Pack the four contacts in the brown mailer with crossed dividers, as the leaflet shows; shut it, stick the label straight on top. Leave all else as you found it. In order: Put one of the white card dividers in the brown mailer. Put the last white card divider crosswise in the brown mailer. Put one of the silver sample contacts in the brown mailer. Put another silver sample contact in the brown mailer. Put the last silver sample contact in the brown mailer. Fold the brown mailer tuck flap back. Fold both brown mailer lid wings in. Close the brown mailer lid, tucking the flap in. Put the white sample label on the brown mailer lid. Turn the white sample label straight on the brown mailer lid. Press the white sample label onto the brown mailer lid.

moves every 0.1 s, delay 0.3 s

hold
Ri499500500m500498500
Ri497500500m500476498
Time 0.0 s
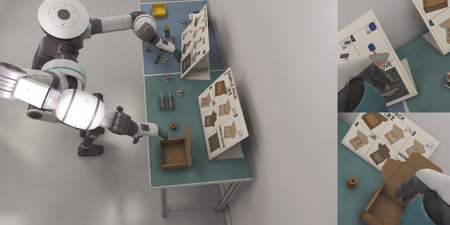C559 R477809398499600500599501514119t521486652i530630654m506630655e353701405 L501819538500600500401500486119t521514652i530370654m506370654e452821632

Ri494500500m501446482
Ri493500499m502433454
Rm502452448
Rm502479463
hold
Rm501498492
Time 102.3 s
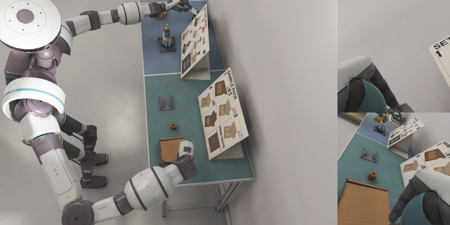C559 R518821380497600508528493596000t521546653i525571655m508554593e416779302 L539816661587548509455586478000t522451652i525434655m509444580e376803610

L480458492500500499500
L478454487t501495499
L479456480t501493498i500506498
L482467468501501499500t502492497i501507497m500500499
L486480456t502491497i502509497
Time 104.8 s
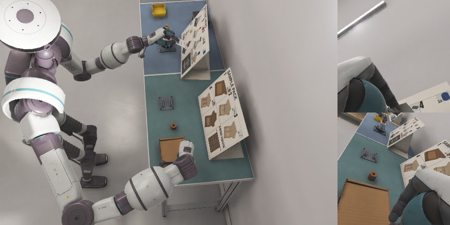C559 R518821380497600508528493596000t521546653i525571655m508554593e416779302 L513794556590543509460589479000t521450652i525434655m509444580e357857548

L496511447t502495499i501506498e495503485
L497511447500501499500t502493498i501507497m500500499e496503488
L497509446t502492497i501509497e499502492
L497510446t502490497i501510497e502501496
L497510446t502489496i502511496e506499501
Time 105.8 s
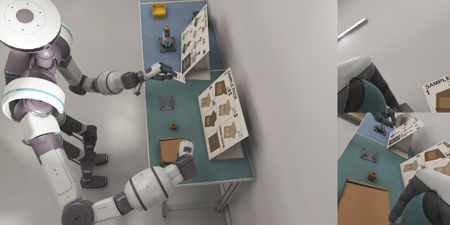C559 R518821380497600508528493596000t521546653i525571655m508554593e416779302 L508805495591540510462590479000t522450652i525435654m509444579e357862527

L497511446500501500500e532495501
L497509445e532496494
L497510446e522500478
L497510446500501500500e511503464
L496509446e506503460
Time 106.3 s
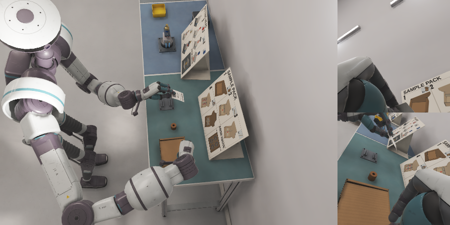C559 R518821380497600508528493596000t521546653i525571655m508554593e416779303 L506810466592539510464591479000t522450652i525435654m509444579e371861530

L496509446e506501460
L496510446500500500500t503490497i502510497e506500460
L496510446t503488496i502512496e509498462
L497510445500501500500e523493473
L497509446e541487484
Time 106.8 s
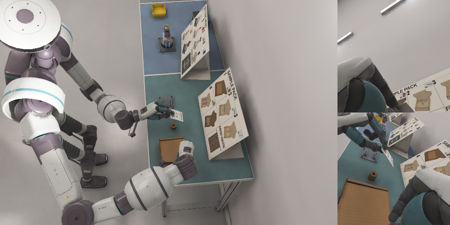C559 R518821380497600508528493596000t521546653i525571655m508554593e416779302 L503816437592538509464591479000t522450652i525435654m509444579e378861512

L497509449500501500500e550483488
L497509452500500500500e549480486
L498507462e540482486
L498505473e528485489
L498503486e515492495
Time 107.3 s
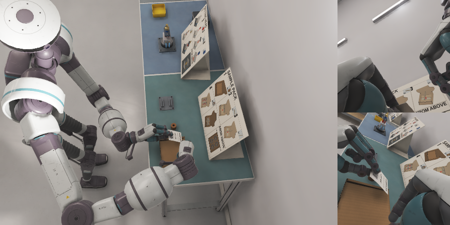C559 R518821380497600508528493596000t521546653i525571655m508554593e416779302 L501820411592537509466592479000t522450652i525435655m509444579e393856499

Le505497498
L500500500t502490497i501510496
R500500500 Lt502494498i501505498
R500500500 Lt502496499i501504499
R498502509 L501507501499500500500e507497504
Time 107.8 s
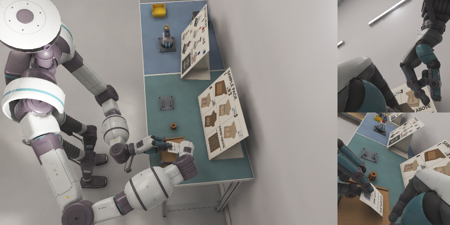C559 R518822380497600508528493596000t521546653i525571655m508554593e416779302 L500823396593537510466592479000t522450652i525435655m509444579e406850494

R497504520 L502514502497500499500m500500501e514494507
R496506527 L502517502496499499500e517492507
R496507529 L502516502497499500500e516491505
R495509527 L500514501t502494498i501506498e513492504
R495511523 L499512500t502492498i501507497m500500499e509495503
